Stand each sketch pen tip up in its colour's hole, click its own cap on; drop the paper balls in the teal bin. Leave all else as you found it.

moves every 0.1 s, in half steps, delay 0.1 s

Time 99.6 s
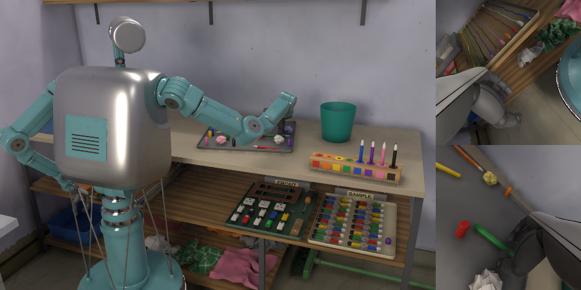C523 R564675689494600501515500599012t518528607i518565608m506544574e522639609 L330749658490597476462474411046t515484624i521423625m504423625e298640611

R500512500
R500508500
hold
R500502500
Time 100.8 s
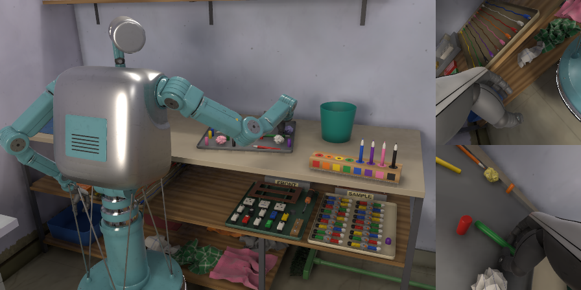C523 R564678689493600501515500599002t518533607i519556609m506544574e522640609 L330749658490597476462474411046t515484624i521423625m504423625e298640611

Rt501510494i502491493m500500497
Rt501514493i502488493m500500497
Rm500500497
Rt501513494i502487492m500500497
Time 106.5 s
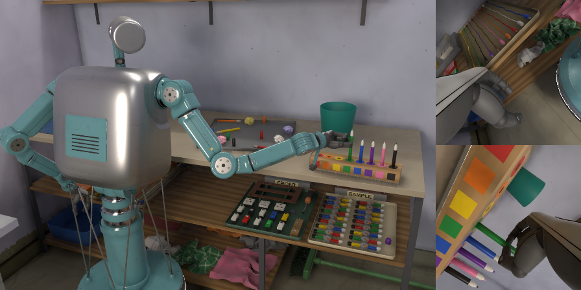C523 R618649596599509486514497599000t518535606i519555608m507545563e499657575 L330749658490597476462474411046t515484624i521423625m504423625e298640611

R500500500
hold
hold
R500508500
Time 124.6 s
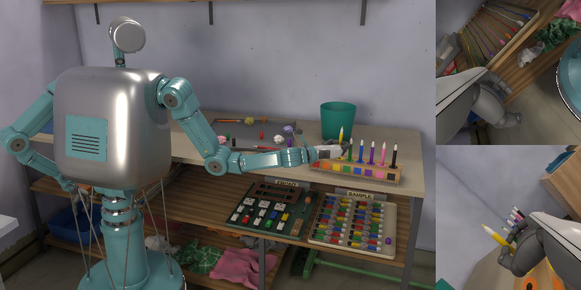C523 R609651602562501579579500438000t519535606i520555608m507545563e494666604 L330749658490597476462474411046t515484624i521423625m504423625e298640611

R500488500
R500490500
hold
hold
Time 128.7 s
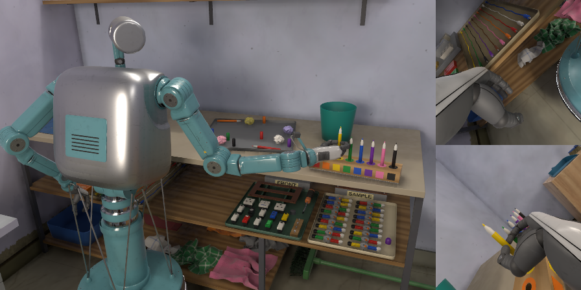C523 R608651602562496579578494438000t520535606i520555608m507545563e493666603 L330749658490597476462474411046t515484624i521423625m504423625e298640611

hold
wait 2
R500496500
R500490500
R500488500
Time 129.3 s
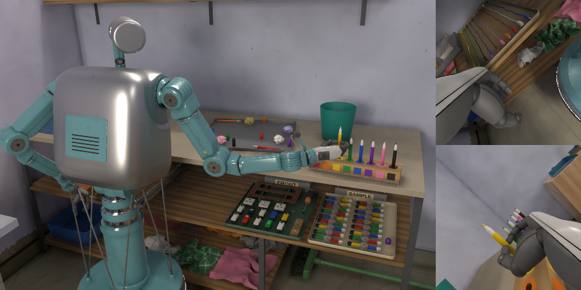C523 R608651602562496579578494438000t519535606i520555608m507545563e493666603 L330749658490597476462474411046t515484624i521423625m504423625e298640611

R500492500
R500496500
hold
hold
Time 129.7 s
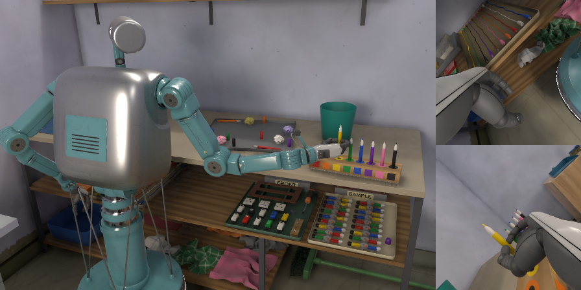C523 R608649602562496579578494438000t519535606i520555608m507545563e493666603 L330749658490597476462474411046t515484624i521423625m504423625e298640611

hold
R502500501
R508500503
R511502504
R509502503
hold
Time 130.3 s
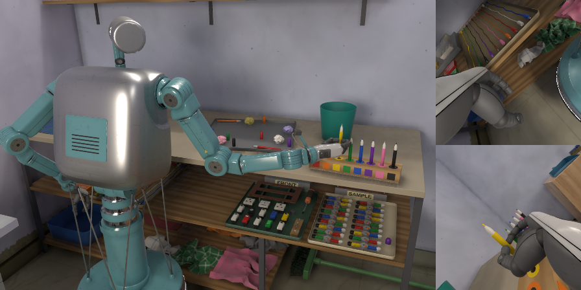C523 R609649602562496579578494438000t519535606i520555608m507545563e494666603 L330749658490597476462474411046t515484624i521423625m504423625e298640611

hold
R500502500
R500506500
R500508500
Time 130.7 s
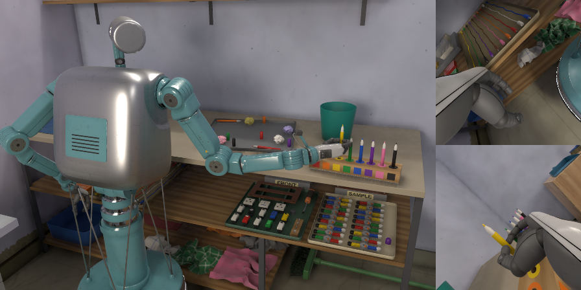C523 R610650602562496579578494438000t519535606i520555608m507545563e494666603 L330749658490597476462474411046t515484624i521423625m504423625e298640611

R501508498
R500508500
R500506500
R500508500
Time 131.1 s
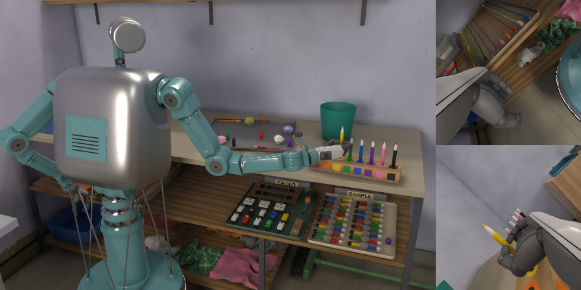C523 R610651602562496579578494438000t519535606i520555608m507545563e494666603 L330749658490597476462475411046t515484624i521423625m504423625e298640611

R500500500
hold
hold
hold
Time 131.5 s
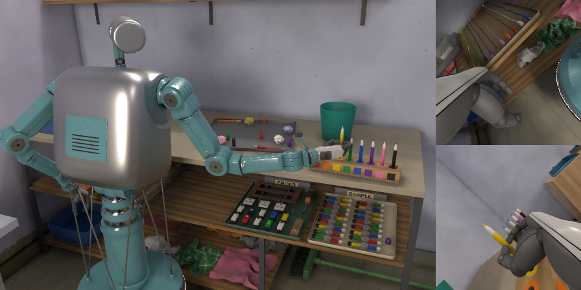C523 R610651602562496579578494438000t519535606i520555608m507545563e494666603 L330749658490597476462474411046t515484624i521423625m504423625e298640611

hold
hold
hold
hold
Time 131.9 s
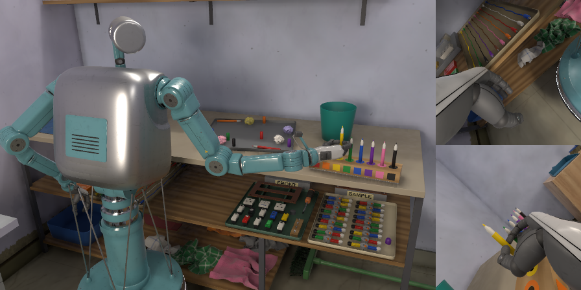C523 R610651602562496579578494438000t519535606i520555608m507545563e494666603 L330749658490597476462474411046t515484624i521423625m504423625e298640611

hold
R502496501
R502490501
R500488500
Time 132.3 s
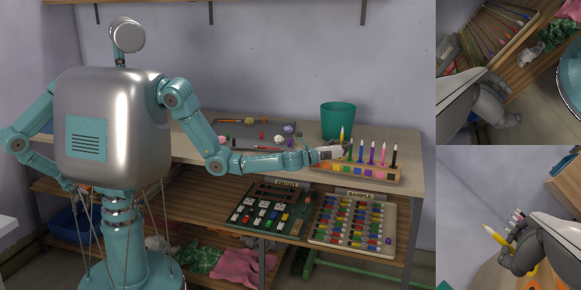C523 R610650602562496579578494438000t519535606i520555608m507545563e494666603 L330749658490597476462474411046t515484624i521423625m504423625e298640611

R500492500
R500496500
hold
hold
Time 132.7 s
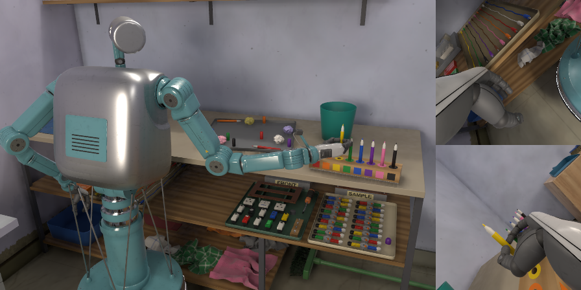C523 R610649602562496579578494438000t519535606i520555608m507545563e494665603 L330749658490597476462474411046t515484624i521423625m504423625e298640611

hold
R498500499
R492502497
R492504497
R496506499
R500508500
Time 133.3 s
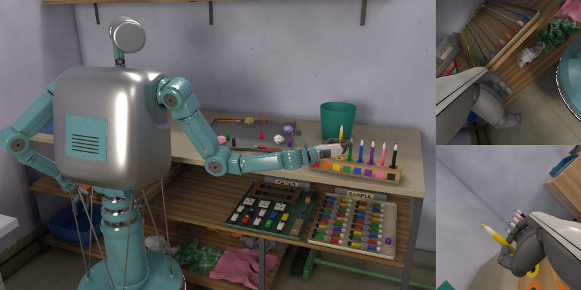C523 R609649602562496579578494438000t519535606i520555608m507545563e493666603 L330749658490597476462474411046t515484624i521423625m504423625e298640611

R500508500
R500508500
R500508500
R500506500
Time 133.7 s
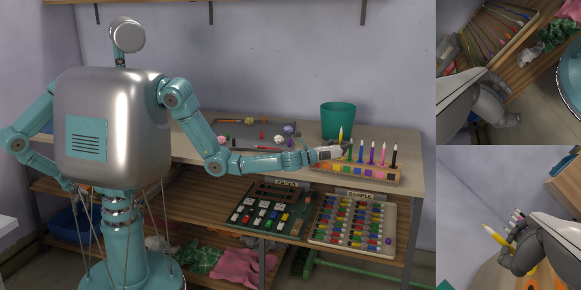C523 R609651602562496579578494438000t519535606i520555608m507545563e493666603 L330749658490597476462474411046t515484624i521423625m504423625e298640611

R500506500
R500506500
hold
hold
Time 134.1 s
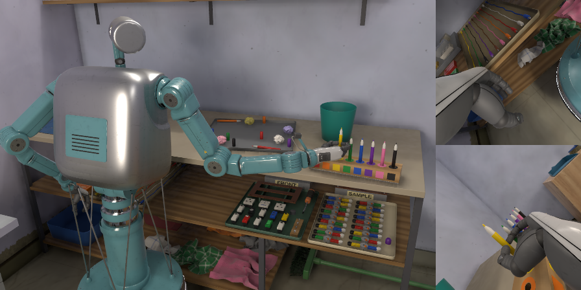C523 R609652602562496579578494438000t519535606i520555608m507545563e493666603 L330749658490597476462474411046t515484624i521423625m504423625e298640611

hold
R500506500
R500512500
R500518500
R500518500t500510495i501489493
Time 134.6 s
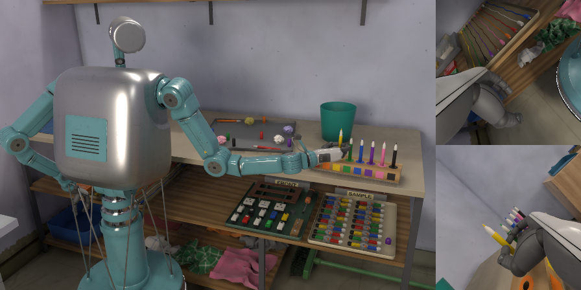C523 R609654602562496579578494438000t519535606i520555608m507545563e493666603 L330749658490597476462474411046t515484624i521423625m504423625e298640611

R500514500t500503498i500496498
R498510499t500499500i499500500
Rt500499500i498501500
R500502500t500498500i499502500
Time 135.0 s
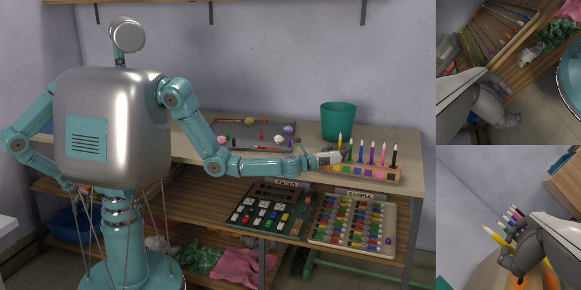C523 R609657602562496579578494438001t519534607i520555608m507545563e493666603 L330749658490597476462474411046t515484624i521423625m504423625e298640611

Rt500497500i499503499
Rt500496501i499504499
Rt500498500i500504500m500499502
Rt499501500i499503500m500499505
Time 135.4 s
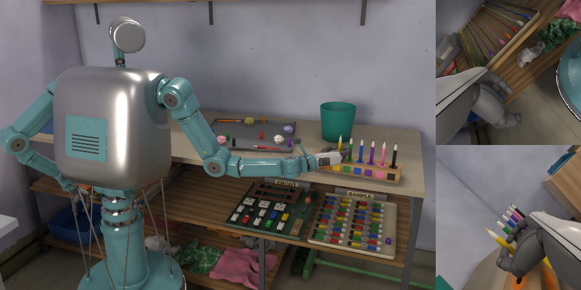C523 R609657602562496579578494438006t519531607i519559608m507545563e493666603 L330749658490597476462474411046t515484624i521423625m504423625e298640611

Rt499502499m500498507
Rm500499507
Rt499501500m499500506
Rt499499500i500501500
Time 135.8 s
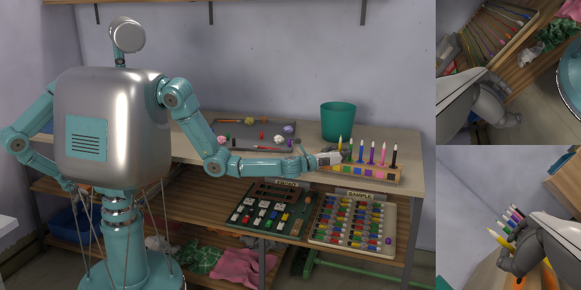C523 R609657602562496579578494438006t518532606i518562608m507543570e493666603 L330749658490597476462474411046t515484624i521423625m504423625e298640611

R488494492t499497500i499504500
R471488480497496501500m500500501
R456484487492488504500m500500501
R449480508487478508500t500499500
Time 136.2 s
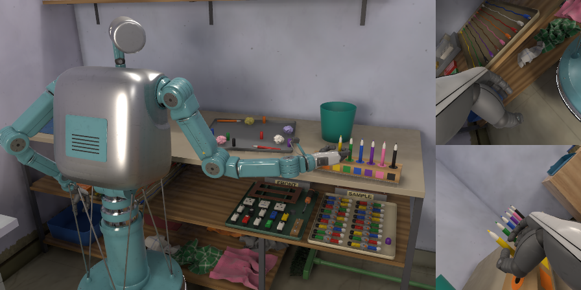C523 R606656600561497579579494439010t517530606i517565608m506543573e490668601 L330749658490597476462474411046t515484624i521423625m504423625e298640611

R445482526482472509500
R445486532482470509500
R448490535480468508500
R451494539479468506500e490498467
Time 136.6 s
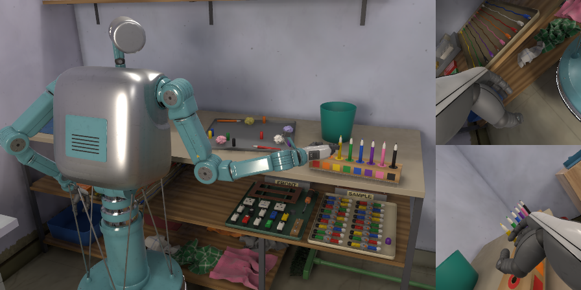C523 R594653604545510589589493455011t517529606i517566608m506543574e484670593 L330749658490597476462474411046t515484624i521423625m504423625e298640611

R451496539480468504500
R453496539480468504500
R453496539480468504500
R454498542478468501500
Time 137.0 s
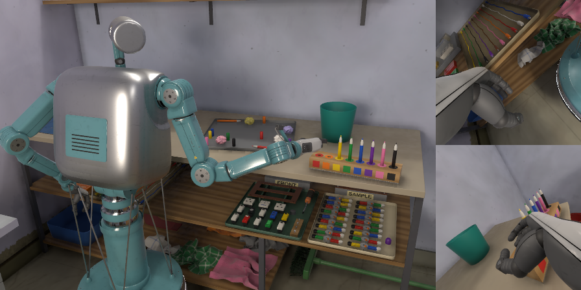C523 R582652613523526594597492478011t517529606i517566608m506543574e481669586 L330749658490597476462474411046t515484624i521423625m504423625e298640611

R454500544479468499500
R454500544479470499500
R455500546479470499500
R454500548478468497500
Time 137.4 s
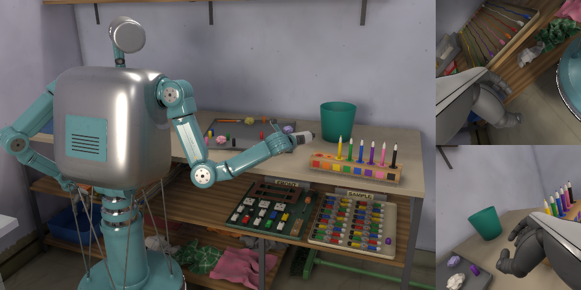C523 R571653622502541591600491502011t517529606i517566608m506543574e481667579 L330749658490597476462474411046t515484624i521423625m504423625e298640611

R454500548479468495500
R454500550479470493500
R454502554482470492500e515494499
R454502556482468492500e518494502
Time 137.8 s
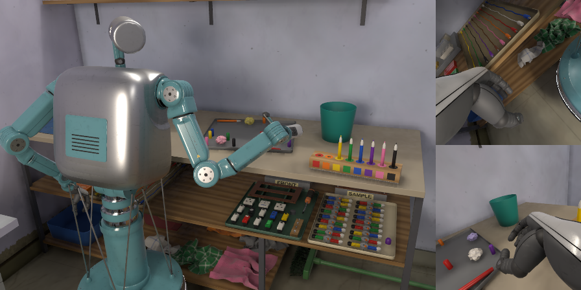C523 R561653633483556581596490527011t517529606i517566608m506543574e484665576 L330749658490597476462474411046t515484624i521423625m504423625e298640611

R453502558480468491500
R452502560480470489500
R453502564483470488500
R452502568484470486500
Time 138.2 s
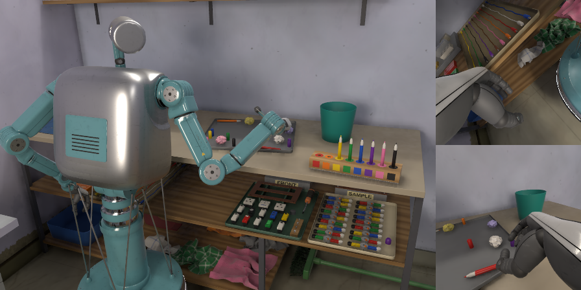C523 R550654645471569567586489549011t517529606i517566608m506543574e488664576 L330749658490597476462474411046t515484624i521423625m504423625e298640611

R451504572485470487500
R449504578486470485500
R451504585487468483500
R451504589487470483500
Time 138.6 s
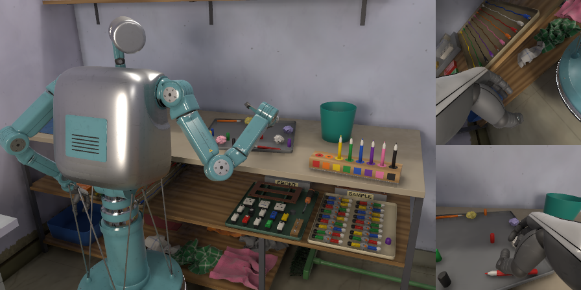C523 R538656662465580548569487571011t517529606i517566608m506543574e497661580 L330749658490597476462474411046t515484624i521423625m504423625e298640611

R452506594489472484500e539490553
R451506597491472482500e537490565
R454506600493472483500e535488571
R456506601493474483500e528486579
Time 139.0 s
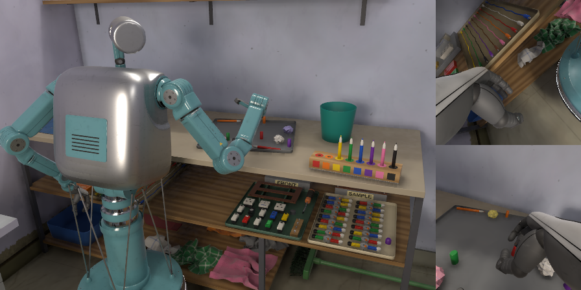C523 R528657679467588535553487584011t517529606i517566608m506543574e504659589 L330749658490597476462474411046t515484624i521423625m504423625e298641611

R459506604494478485500
R461506605496480486500
R463506606498482487500
R464508606500482487500
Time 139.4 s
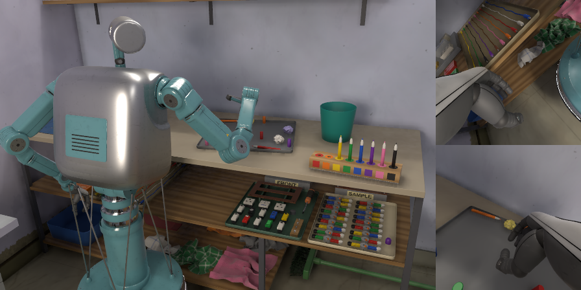C523 R520659701472593524535486593011t517529606i517566608m506543574e509655607 L330749658490597476462474411046t515484624i521423625m504423625e298640611

R466508607499484489500
R466508607499486491500
R469510606501488492500
R470512602503490492500
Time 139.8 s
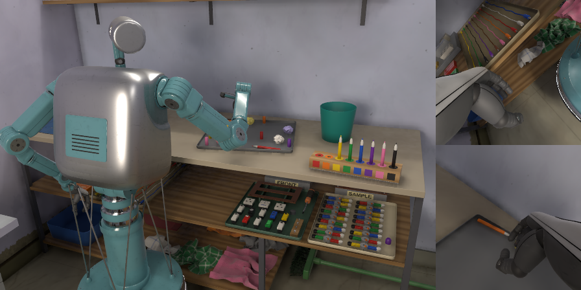C523 R513661724477595519522486597011t517529606i517566608m506543574e507651628 L330749658490597476462474411046t515484624i521423625m504423625e298640611

R473514592502492494500
R478516579502494494500
R483522558501496496500
R490528537
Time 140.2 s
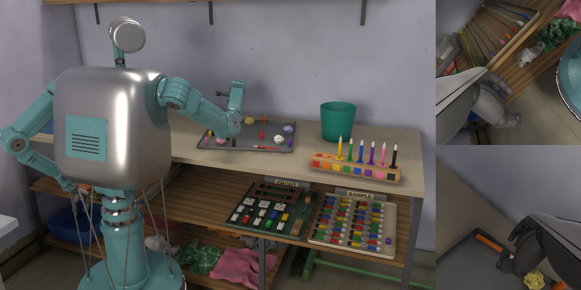C523 R507664743481597518515485598011t517529606i517566608m506543574e501645644 L330749658490597476462474411046t515484624i521423625m504423625e298640611

R494522519
R497510508
hold
hold
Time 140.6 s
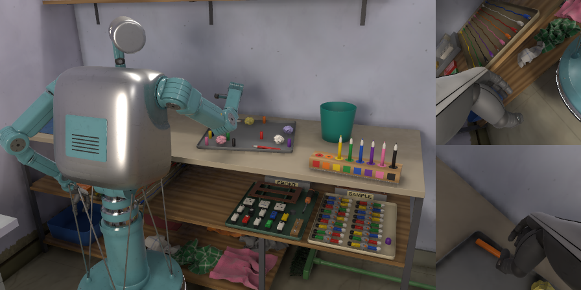C523 R506669748481597518514485598011t517529606i517566608m506543574e499643648 L330749658490597476462474411046t515484624i521423625m504423625e298640611

R507518498500498500500
R512532496
R508536490
R501530484
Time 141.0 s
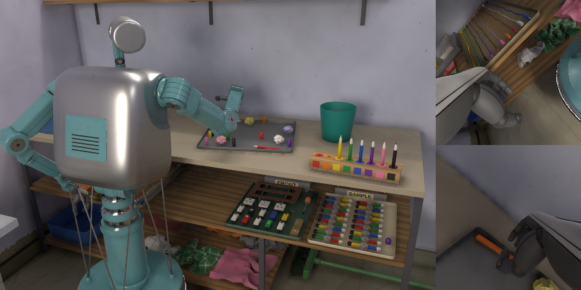C523 R507672748481597518513485598011t517529606i517566608m506543574e499644647 L330749658490597476462474411046t515484624i521423625m504423625e298640611

R497520482
R499512485496500501500
R498506487493500502500
R498508487491500501500
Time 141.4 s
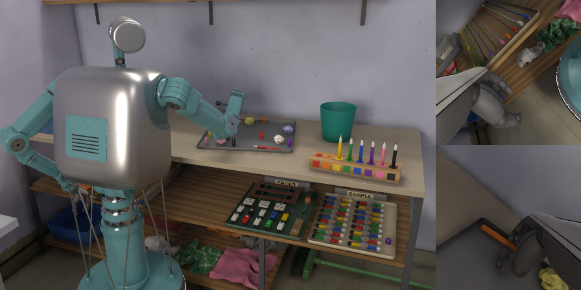C523 R507676745481597517513485598011t517529606i517566607m506543574e499647644 L330749658490597477462475411046t515484624i521423625m504423625e298640611

R498510487489500501500i500500501
R498512487489500501500
R499512491
R499512496496500501500
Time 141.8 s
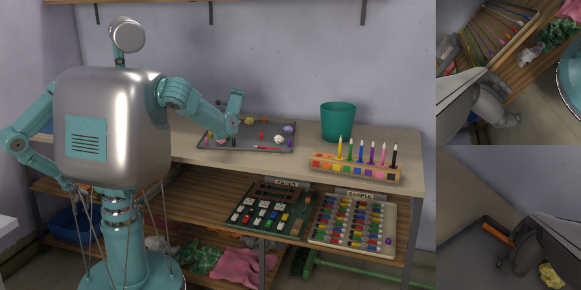C523 R507676742481597512513491599010t518529606i518565607m506543574e499646644 L330749658490597477462475411046t515484624i521423625m504423625e298640611

Rt500505500i500496501
R501512498
Ri500497502
Rt500502500i500497502
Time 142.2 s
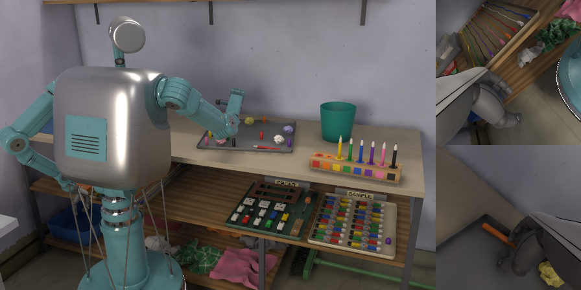C523 R507677742480597511513491599006t518532606i518561606m506543574e500646644 L330749658490597477462475411046t515484624i521423625m504423625e298640611

Rt500502500i500497502
Rt500502500i500497502
Rt500503500i500498502
Rt500503500i500498502
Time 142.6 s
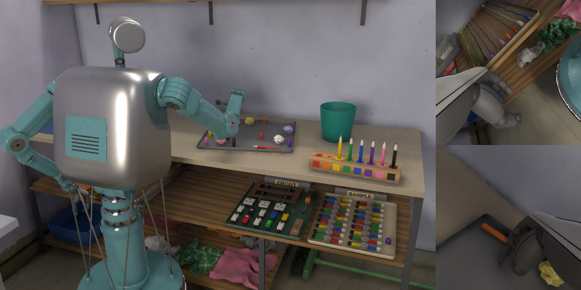C523 R507677741480597511513492599000t518535607i519556606m506543574e500647644 L330749658490597477462475411046t515484624i521423625m504423625e298640611

Rt500503500i500498502
Rt500503500i500497502
Rt500504500
Rt500505500
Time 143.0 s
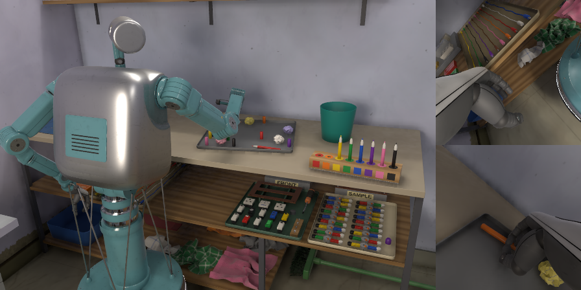C523 R507677741480597511513492599000t518538607i520551606m506543574e500646644 L330749658490597477462475411046t515484624i521423625m504423625e298640611

Rt500501499
Rt500503498i500499500m500500498
Ri500498500m500500497
Rt501503498m500500497
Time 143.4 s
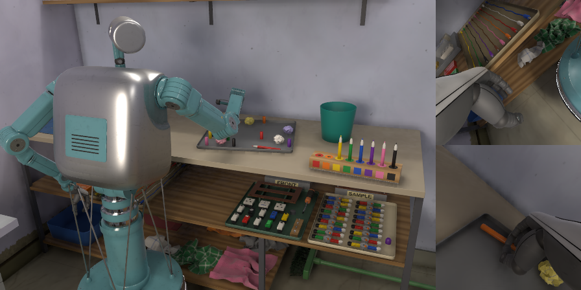C523 R507677741480597511513492599000t517539607i520550606m506543573e500646644 L330749658490597477462475411046t515484624i521423625m504423625e298640611

Rm500500497
R498508499t501502498i500501500
R500504500500500500500t500497499i499507501m500500501
R501496498t500492501i498513502m500500502
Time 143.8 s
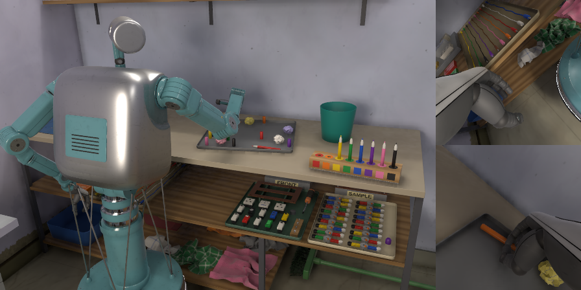C523 R507677741480597511513492599000t518539607i520550606m506543570e500646644 L330749658490597476462475411046t515484624i521423625m504423625e298640611

R501488498t500490501i498514502m500501503
R500480500t500492500i499511500m500500502
R499470502i499505500m500500502
R500464500i500501500m500500502
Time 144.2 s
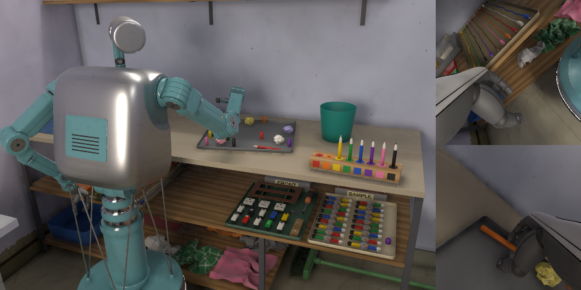C523 R507674741480597511514492599011t518529607i518565608m506544573e500646644 L330749658490597476462475411046t515484624i521423625m504423625e298640611

R500466500
R500474500
R500488500
hold
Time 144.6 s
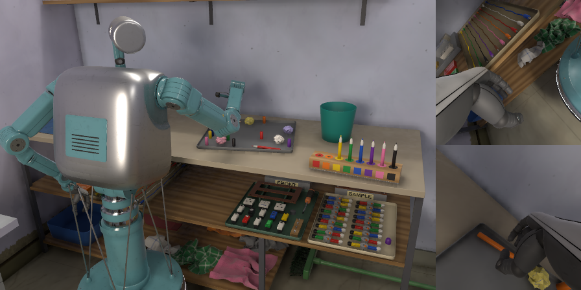C523 R507667741480597511513491599012t518528606i518566608m506544574e501644645 L330749658490597476462474411046t515484624i521423625m504423625e298640611

hold
R501504511504500499500
R502510520507500498500
R500524519509500499500
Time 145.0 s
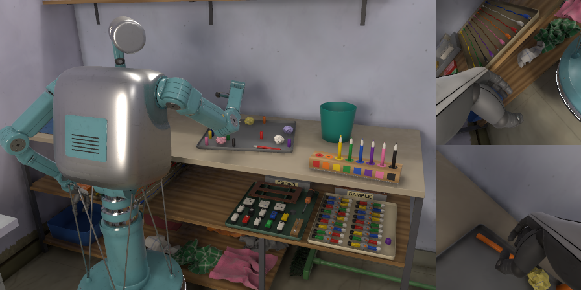C523 R507668743481597513513490599012t518528606i518566608m506544574e501644645 L330749658490597476462475411046t515484624i521423625m504423625e298640611

R500536513509500499500
R500540506
R499534502
R499520496
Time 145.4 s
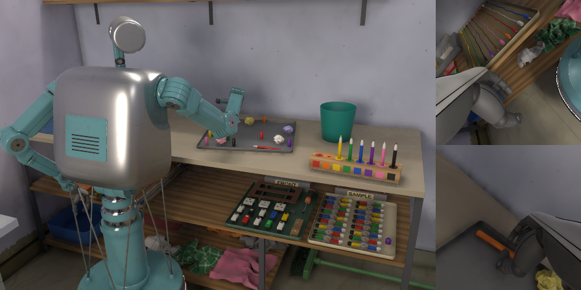C523 R507675745481597517513485598012t518528606i518566608m506544574e499646645 L330749658490597476462474411046t515484624i521423625m504423625e298640611

R499510489497500501500
R500506487493500502500
R498506487491500501500
R499506491491500501500
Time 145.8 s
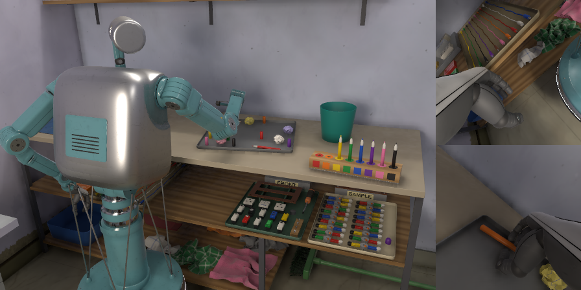C523 R507677743481597514513488598012t518528606i518566608m506544574e499647644 L330749658490597476462475411046t515484624i521423625m504423625e298640611

R498506493491500501500
hold
hold
hold
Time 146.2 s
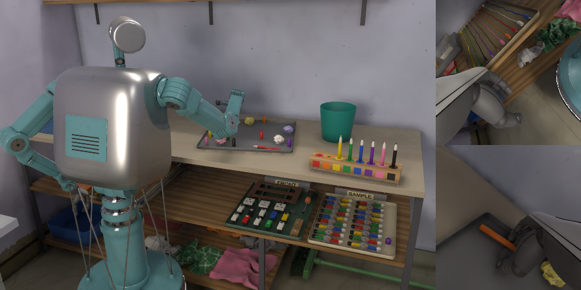C523 R507678742480598510514493599012t518528606i518565608m506544574e499646644 L330749658490597476462474411046t515484624i521423625m504423625e298640611

Rt500505500i500495500
hold
Ri500495500
Rt500502500i501495500
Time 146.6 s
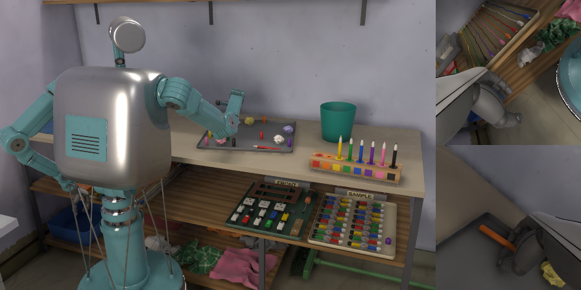C523 R507678742480598510514493599005t518532606i518561608m506544574e499646644 L330749658490597476462474411046t515484624i521423625m504423625e298640611

Ri501495500
Rt500502500i501495500
Rt500503500
Rt500502498i500497498
Rt501507496i501493495m500500497
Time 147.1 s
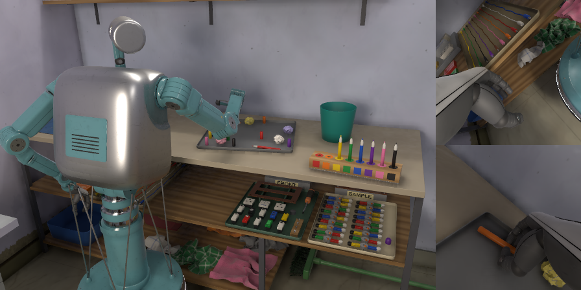C523 R507678742480598510514493599001t518534607i519557609m506544574e499646644 L330749658490597476462475411046t515484624i521423625m504423625e298640611

Rt501511493i502488492
Rt502512493m500500497
Rt502513493i502486492m500500497
Rt502514493m500500497
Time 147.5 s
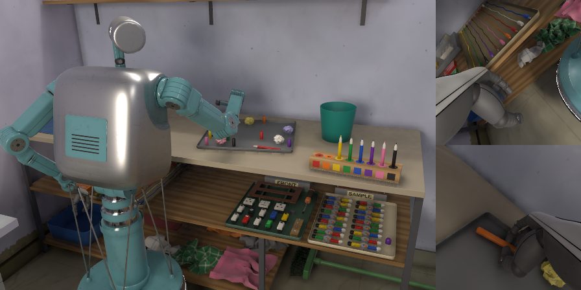C523 R507678742480598510514493599000t518535606i522556607m506544571e499646644 L330749658490597476462475411046t515484624i521423625m504423625e298640611

Rm500500497
Rm500500497
R503486497
R504464493501500498500m500500497
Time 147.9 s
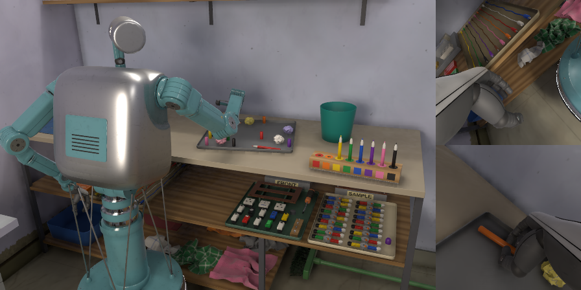C523 R507678742480598510514493599000t518535606i519555608m506544568e499646644 L330749658490597476462474411046t515484624i521423625m504423625e298640611

R516450476498502493500
R533448452496504486500m500500497
R546456431496504480500
R552466420495504477500
